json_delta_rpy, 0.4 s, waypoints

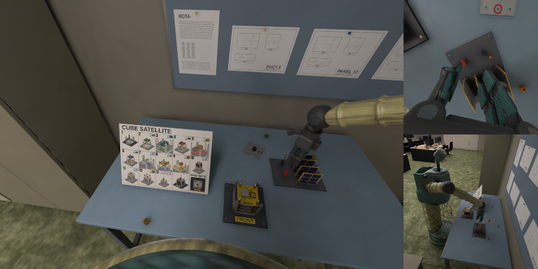R 729 -239 144, -1 0 -100, 85 -52 -1, 44. Base. Camera 130 25 750, 70 22 -68, 30 -95 0

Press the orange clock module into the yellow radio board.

{"arm": {"position": {"x": 108.3, "y": -98.5, "z": -8.4}, "rotation": {"roll": -0.2, "pitch": -0.4, "yaw": 24.7}}}
